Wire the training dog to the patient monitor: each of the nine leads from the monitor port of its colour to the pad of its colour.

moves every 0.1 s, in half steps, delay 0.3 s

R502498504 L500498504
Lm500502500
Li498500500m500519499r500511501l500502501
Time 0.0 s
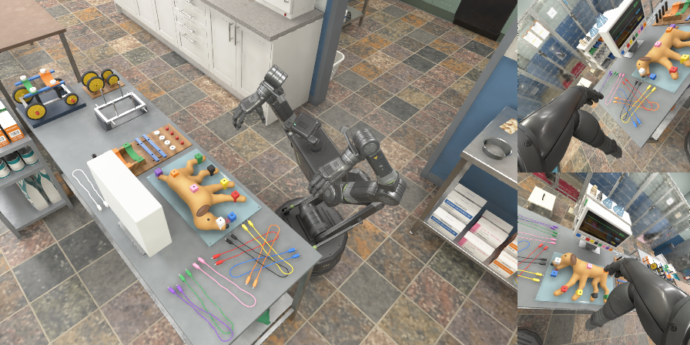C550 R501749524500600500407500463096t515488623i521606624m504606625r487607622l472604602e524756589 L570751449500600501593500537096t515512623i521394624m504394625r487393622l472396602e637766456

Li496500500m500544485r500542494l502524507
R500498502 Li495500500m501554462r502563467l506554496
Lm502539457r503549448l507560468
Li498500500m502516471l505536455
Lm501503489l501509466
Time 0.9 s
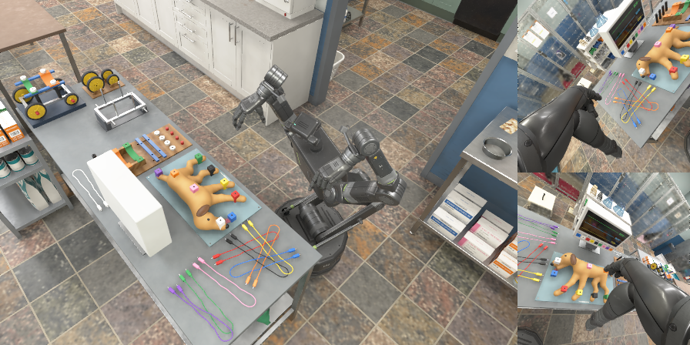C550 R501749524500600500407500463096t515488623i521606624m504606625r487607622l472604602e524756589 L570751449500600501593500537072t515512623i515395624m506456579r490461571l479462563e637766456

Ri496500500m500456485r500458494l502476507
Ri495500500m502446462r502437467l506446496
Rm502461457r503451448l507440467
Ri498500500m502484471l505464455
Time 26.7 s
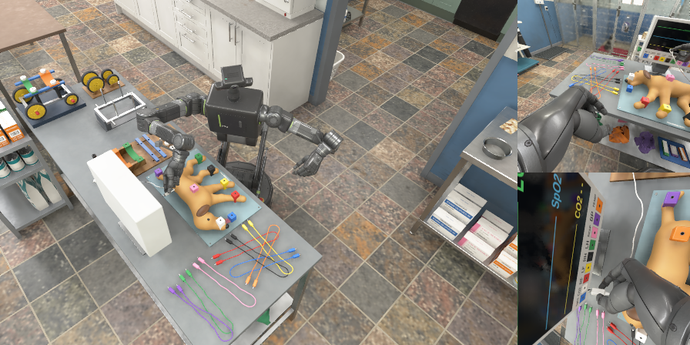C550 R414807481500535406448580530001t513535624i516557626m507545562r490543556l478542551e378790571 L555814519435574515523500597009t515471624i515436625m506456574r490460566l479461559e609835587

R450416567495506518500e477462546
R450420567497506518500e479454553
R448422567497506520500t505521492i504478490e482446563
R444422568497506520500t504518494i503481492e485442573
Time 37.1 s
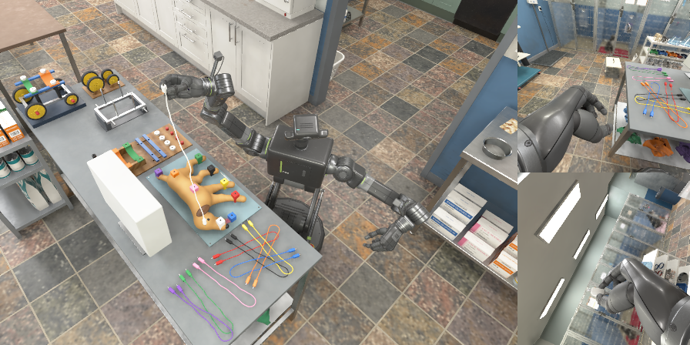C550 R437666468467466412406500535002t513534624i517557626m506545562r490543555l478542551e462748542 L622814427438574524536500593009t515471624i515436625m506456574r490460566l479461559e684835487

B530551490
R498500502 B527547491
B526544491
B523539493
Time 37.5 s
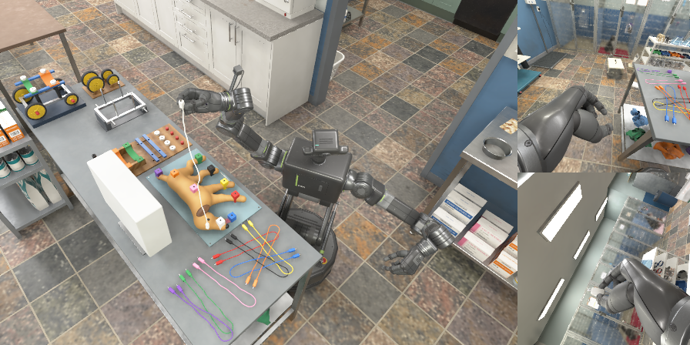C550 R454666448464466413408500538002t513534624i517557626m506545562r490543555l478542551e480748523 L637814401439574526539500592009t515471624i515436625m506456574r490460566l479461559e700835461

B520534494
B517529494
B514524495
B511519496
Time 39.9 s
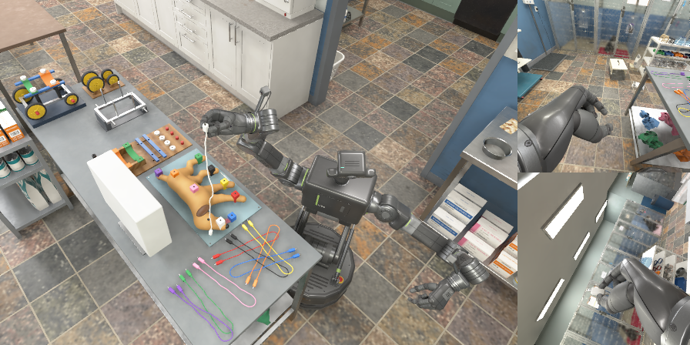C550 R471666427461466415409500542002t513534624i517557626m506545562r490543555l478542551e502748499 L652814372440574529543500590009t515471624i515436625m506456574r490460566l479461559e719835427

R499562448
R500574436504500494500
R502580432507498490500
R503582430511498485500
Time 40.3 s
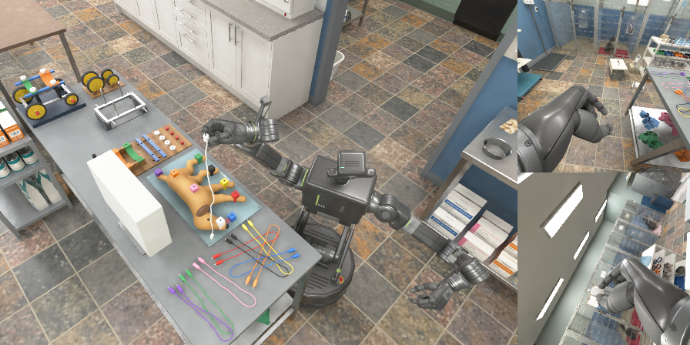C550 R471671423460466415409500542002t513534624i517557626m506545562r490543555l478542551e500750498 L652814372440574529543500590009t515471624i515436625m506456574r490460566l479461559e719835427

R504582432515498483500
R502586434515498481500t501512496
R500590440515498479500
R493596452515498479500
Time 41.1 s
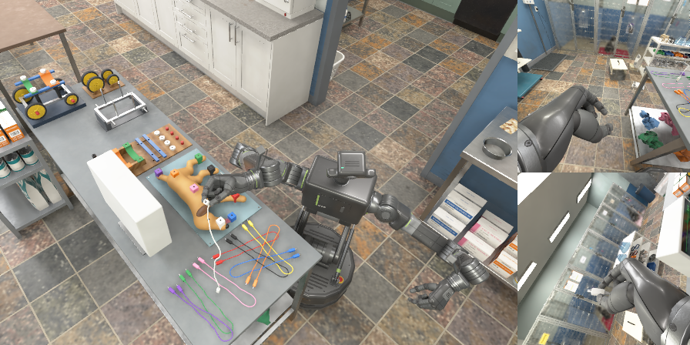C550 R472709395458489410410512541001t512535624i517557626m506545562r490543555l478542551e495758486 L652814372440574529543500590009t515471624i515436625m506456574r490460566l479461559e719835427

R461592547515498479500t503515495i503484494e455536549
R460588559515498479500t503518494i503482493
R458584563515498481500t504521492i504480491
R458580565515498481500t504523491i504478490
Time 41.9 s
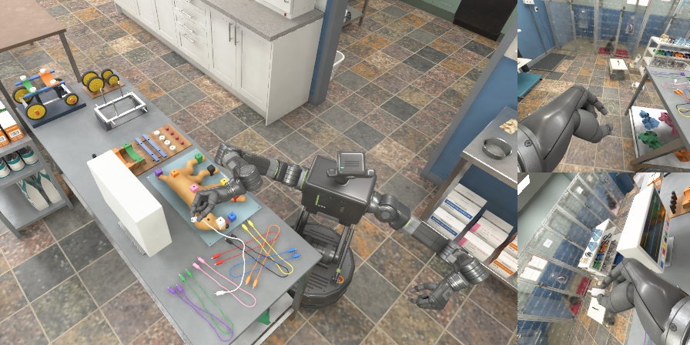C550 R458748409460518410414527543001t512535624i516556626m506545562r490543555l478542551e479773502 L652814372440574529543500590009t515471624i515436625m506456574r490460566l479461559e719835427

R458580565515498481500t505519493i503482492
R458582565515500481500t505517494i503484493
R458580567515500481500t504511497i502489496
R458582567515498481500
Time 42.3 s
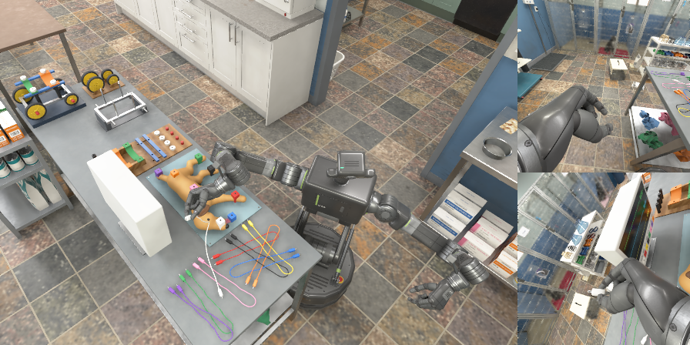C550 R449765422465532412418534545001t511535624i516556626m506545562r490543555l478542551e473784514 L652814372440574529543500590009t515471624i515436625m506456574r490460566l479461559e719835427

R458582565515498481500
R458582565515498479500t503513496i502487496
R456582565517498479500t504516495i503485495
R456582565515498481500t503512497i502488496
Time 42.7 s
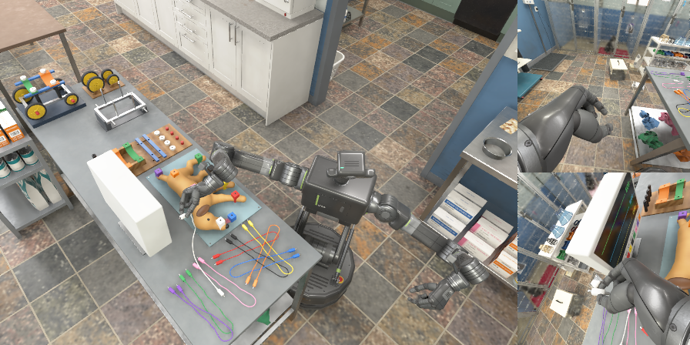C550 R441783435471545415422540548002t512534624i516557626m507545562r490543555l478542551e470795525 L652814372440574529543500590009t515471624i515436625m506456574r490460566l479461559e719835427

R456582563515500481500
R458584561515500481500
R456584557515498481500t503513496i501487495
R453588551515498481500t503512496i501488496
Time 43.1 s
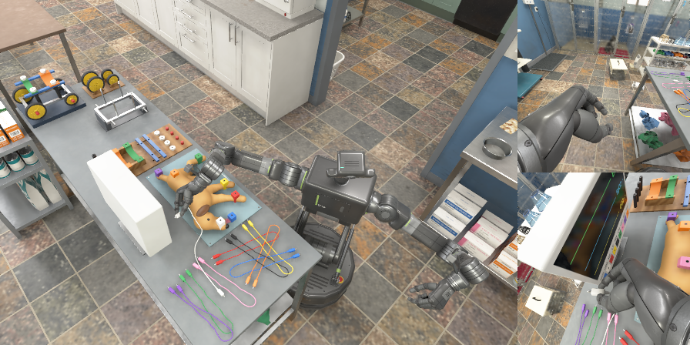C550 R433800448479556420427545551001t512535624i517557626m506545562r490543555l478542551e471805535 L652814372440574529543500590009t515471624i515436625m506456574r490460566l479461559e719835427

R452586539513500483500
R461572521509500487500
R472552504t503511496
R484528493t503512496i502486495
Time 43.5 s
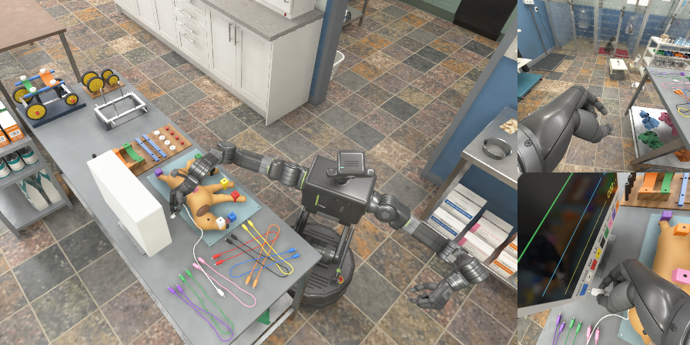C550 R424818459488566426433549556001t512535624i516557626m507545562r490543555l478542551e473812542 L652814373440574529543500590009t515471624i515436625m506456574r490460566l479461559e719835427

R490516493t503511496i502488495
Rt503511497
hold
hold
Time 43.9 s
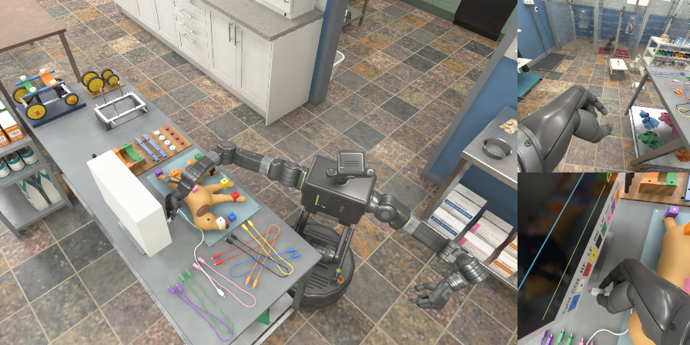C550 R418828459491569428435550557001t513535624i516557626m507545562r490543555l478542551e473814544 L652814373440574529543500590009t515471624i515436625m506456574r490460566l479461559e719835427

hold
hold
R502498500
R504498498
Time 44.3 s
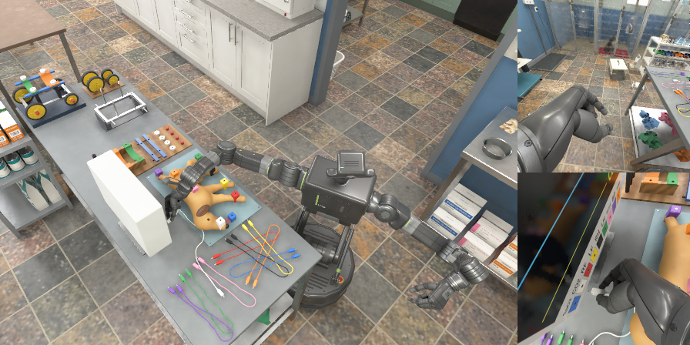C550 R418829459490569428435550557002t513534624i516557625m507545562r490543555l478542551e473814543 L652814373440574529543500590009t515471624i515436625m506456574r490460566l479461559e719835427

hold
hold
hold
R500496496502508498500
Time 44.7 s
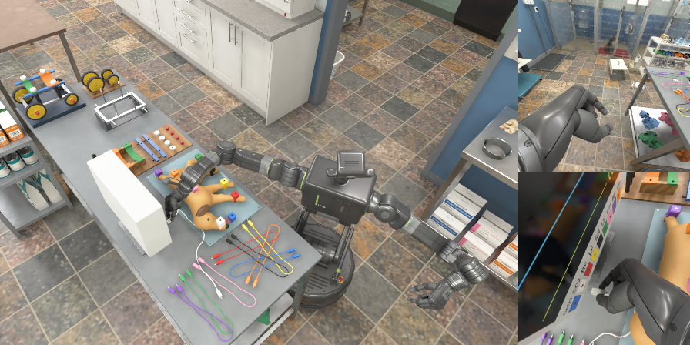C550 R418829459490569428435550557002t513534624i516557625m507545562r490543555l478542551e473814543 L652814373440574529543500590009t515471624i515436625m506456574r490460566l479461559e719835427

R497496492504518496500
R495498490506522496500
R493498490506522496500
R493498490504514498500
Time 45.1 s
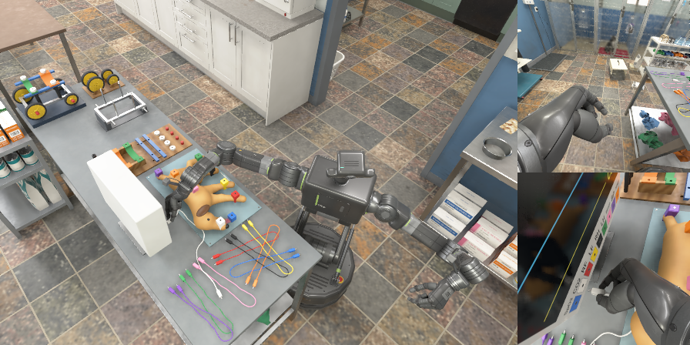C550 R418828458489570429437550559002t513534624i516557625m507545562r490543555l478542551e473813543 L652814373440574529543500590009t515471624i515436625m506456574r490460566l479461559e719835427

R493498492
R492500495
R492498493t502512496i502489496
R493498492
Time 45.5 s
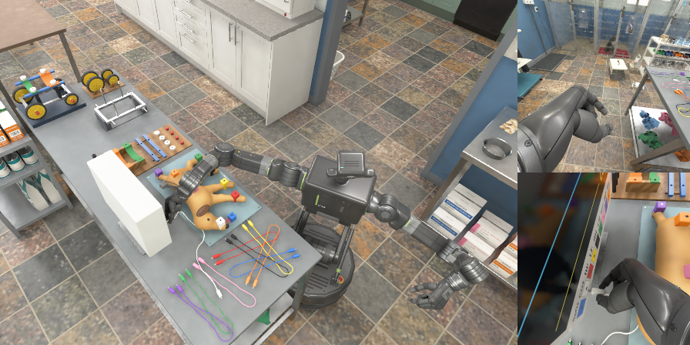C550 R416829456482572433446550568002t513534624i516557625m507545562r490543555l478542551e471810537 L652814372440574529543500590009t515471624i515436625m506456574r490460566l479461559e719835427

R495496490t502513496i502487496
Rt503515495i503484494
Rt503517494i503481493
Rt504519493i504479491
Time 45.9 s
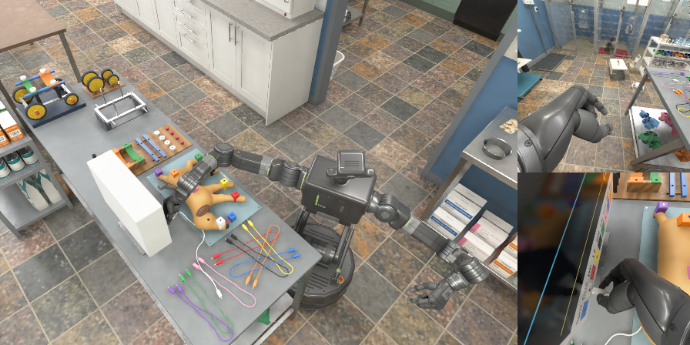C550 R415829455482572433447550568001t512535624i516557626m507545562r490543555l478542551e470809535 L652814373440574529543500590009t515471624i515436625m506456574r490460566l479461559e719835427

Rt504521492i504476490
Rt505524490i505474488
R497498492t505525489i505472486
R497496488t505525489
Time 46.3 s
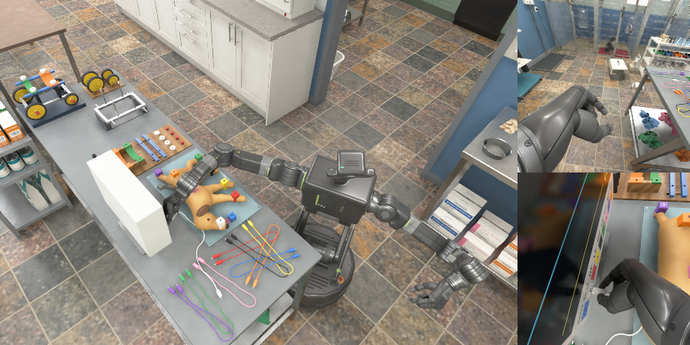C550 R415829455482572434447550569000t512536623i516557626m507545562r490543555l478542551e470809535 L652814373440574529543500590009t515471624i515436625m506456574r490460566l479461559e719835427

R497494484
R497494482
R497496480
R497496478
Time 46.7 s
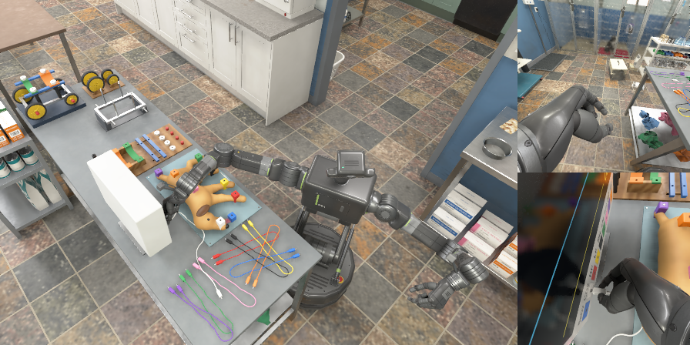C550 R414829455482573434447549569000t511537623i516558626m507545562r490543555l478542551e470809534 L652813373440574529543500590009t515471624i515436625m506456574r490460566l479461559e719835427

R497496478
R497496480
R499496482t507523490
R499498482
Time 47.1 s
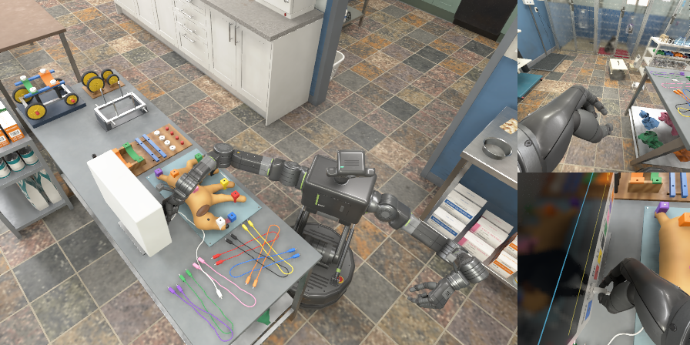C550 R414829453482573434447549569000t511538623i516559626m507545562r490543555l478542551e470808533 L652813373440575528543500590009t515471624i515436625m506456574r490460566l479461559e719835427

R497500484
R495498486
hold
R495494486
R497494484
R497498484
R499498486t509522491
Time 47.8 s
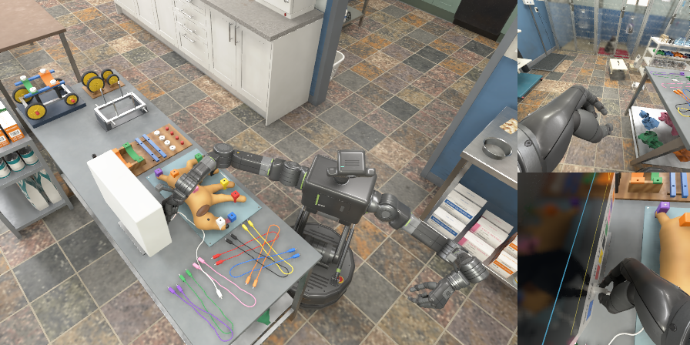C550 R413828453482573434447549569000t510538622i516559626m507545562r490543555l478542551e470808532 L652813373440574528543500590009t515471624i515436625m506456574r490460566l479461559e719835427

hold
hold
R499498492
R502498498
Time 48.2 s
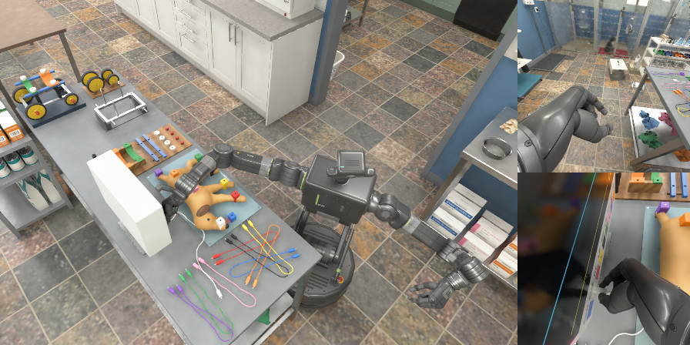C550 R413828453482573434447549569000t510538622i516559626m507545562r490543555l478542551e470808532 L652813373440574528543500590009t515471624i515436625m506456574r490460566l479461559e719835427

R502498500
R502496500
hold
R502496498
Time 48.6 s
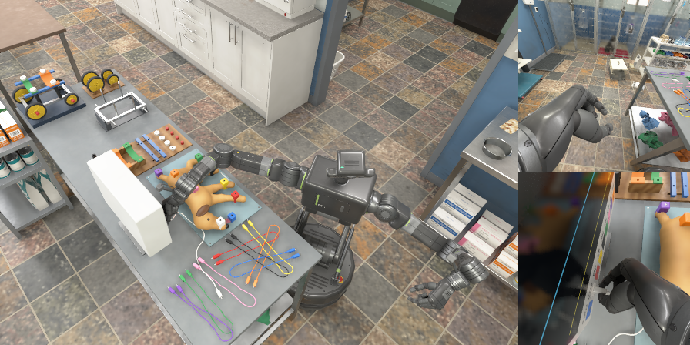C550 R414829453482573434447549569000t512537623i516559626m507545562r490543555l478542551e470808533 L652813373440574529543500590009t515471624i515436625m506456574r490460566l479461559e719835427

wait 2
R502496498500500500500t504512496i502484494
R502492504t500501500i500500501
R514468525500494502500t500499500i500501500
R527440552500488506500t500499500i500501500
R540422562499478510500t500498500i500501499
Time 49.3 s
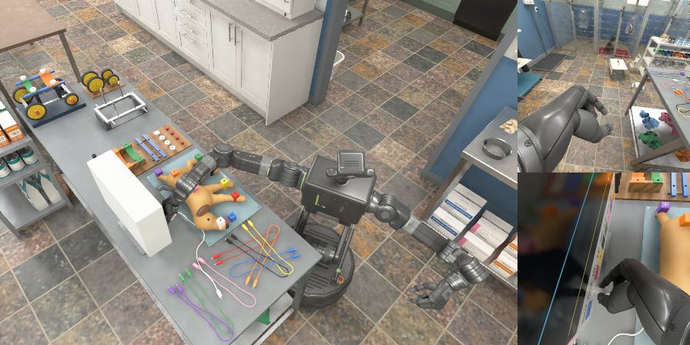C550 R414828453482573434447549569000t512537623i516559626m507545562r490543555l478542551e470808533 L652814373440574529543500590009t515471624i515436625m506456574r490460566l479461559e719835427

R548424555497470514500t501494500i499505499m500500502r500499502l501498502
R560440524497464516500t502495501m500499507r500498506l500498505
R570462493497464516500t502496501m500499505r500499504l500498505
R570490459499462514500t502498501m500499507r500499506
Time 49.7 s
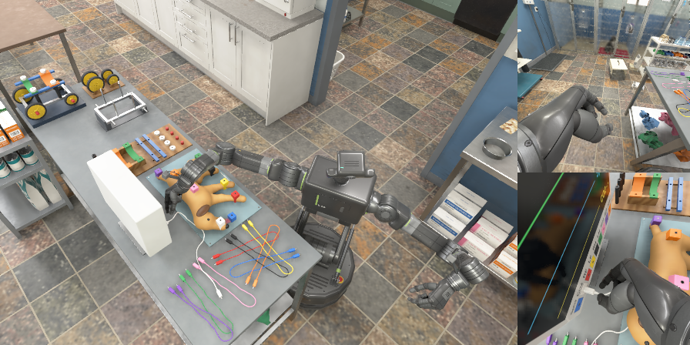C550 R419817462485571432437547562003t512535623i516561626m507545562r490543556l478541551e472810539 L652813373440574529543500590009t515471624i515436625m506456574r490460566l479461559e719835427

R564514438499462514500m500500505r500499505l501500502
R557530426497462516500m500500505l501500502
R553538424497464516500r500500502
R549542423497464516500l500500502
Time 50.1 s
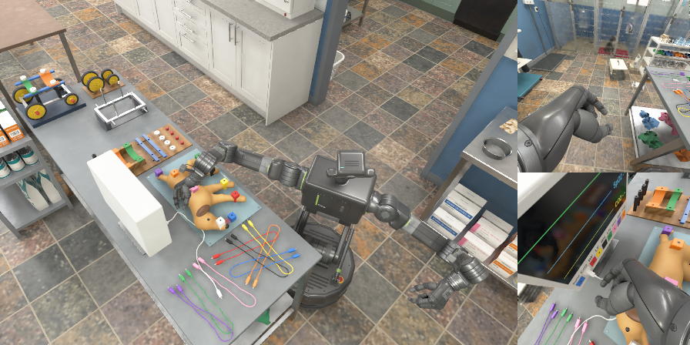C550 R433811460496569428419540543009t514530624i515565625m507543570r490541563l478539556e474814545 L652814373440574529543500590009t515471624i515436625m506456574r490460566l479461559e719835427

R549542421497462514500r500500501
R547542423497462514500
R547542423497462516500m500500501
R547540423497464516500
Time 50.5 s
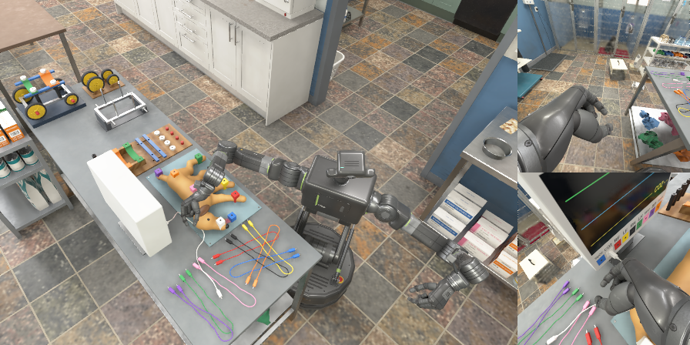C550 R444819444506568427407530521010t515530624i515565625m507543573r490540565l479539559e474814545 L652814373440574529543500590009t515471624i515436625m506456574r490460566l479461559e719835427

R547540423497464516500
R547540423497464516500
R545542425495464516500e487486461
R545544425495464514500e487484455
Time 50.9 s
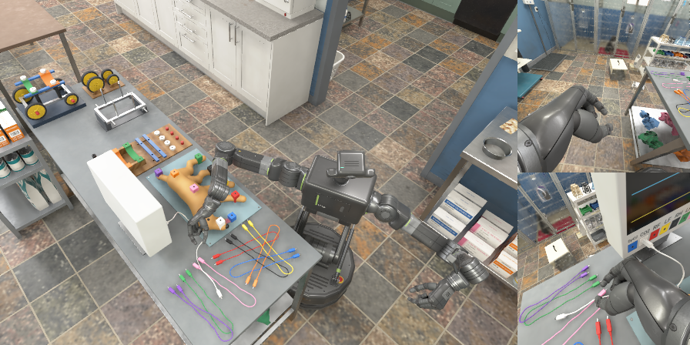C550 R453827430516568429402521498010t515530624i515565625m507543574r490540566l478539559e472812541 L652814372440574529543500590009t515471624i515436625m506456574r490460566l479461559e719835427

R545544425497464514500e487484449
R543550427497464516500e488488443
R540552431497466516500
R529550448497476510500
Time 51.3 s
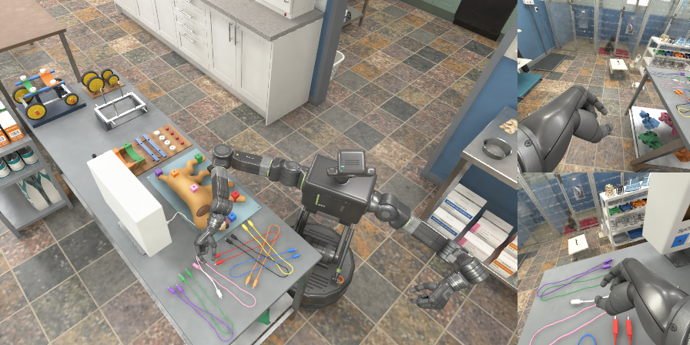C550 R464837413528569433405509470010t515530624i515565625m507543574r490540566l478539559e470810533 L652814372440574529543500590009t515471624i515436625m506456574r490460566l479461559e719835427

R518542469
R509530485
R506518494
hold
